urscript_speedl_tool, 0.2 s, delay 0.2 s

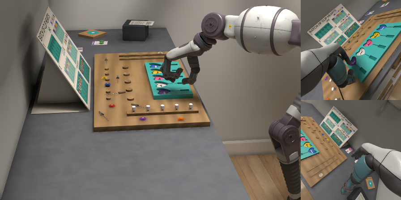R -13 412 2168, 0 100 0, -88 0 -47, 119, tips 21 -14 152, 30 130 154, 6 130 155. L 92 625 1589, -7 100 0, 95 6 -30, 10, tips 24 -37 133, 26 -80 136, 8 -54 93. Camera 696, 0 40 92, 100 0 0

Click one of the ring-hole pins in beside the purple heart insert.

speedl(in_tool([0.000, 0.000, 0.000, 0.00, 0.00, 0.00]), a=5) # right
rq_move(0) # right
set_thumb([0.000, 0.000, 0.000]) # right
set_index([0.000, 0.000, 0.000]) # right
set_middle([0.000, 0.000, 0.000]) # right
speedl(in_tool([-0.164, 0.118, 0.023, 0.03, -0.18, 0.21]), a=5) # left
rq_move(234) # left
set_thumb([0.000, 0.000, 0.000]) # left
set_index([0.000, 0.000, 0.000]) # left
set_middle([0.000, 0.000, 0.000]) # left
